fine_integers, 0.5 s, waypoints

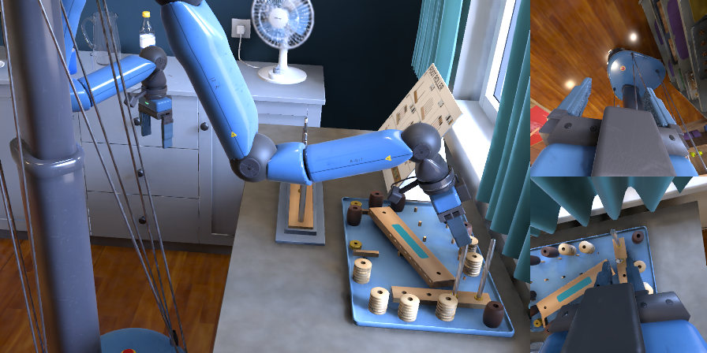R 480 -622 172, 38 -33 -87, -66 -76 0, 28. L 256 233 106, 0 0 -100, 10 -100 0, 94. Base. Camera -476 -1188 832, 55 69 -47, 80 -60 4
47989,-62174,17153,26880,-10032,7204,2777,25585,23304,10643,31333,1565,28,9400,0,0,0

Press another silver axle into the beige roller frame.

49369,-63418,14402,26934,-9920,7228,0,25583,23301,10640,31334,1566,25,9400,3,5,1
